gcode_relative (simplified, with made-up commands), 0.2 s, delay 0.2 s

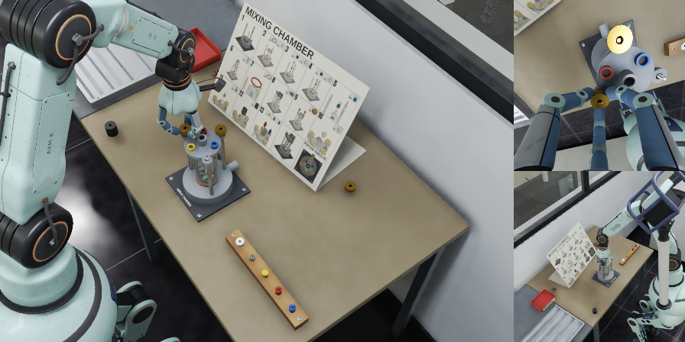R 359 151 189, 0 0 -100, -77 -64 0, 22, tips 0 -18 147, 17 9 146, -17 10 146. Base. Camera -9 -684 1235, 33 49 -81, 82 -57 -1

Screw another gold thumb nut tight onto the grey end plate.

G91 G1 X0.4 Y-0.5 Z0.1 A0.0 B-0.1 C22.9 S28.9
M100 (thumb) 0.0 -1.4 0.1
M100 (index) 1.0 0.8 0.2
M100 (middle) -1.1 0.6 0.1
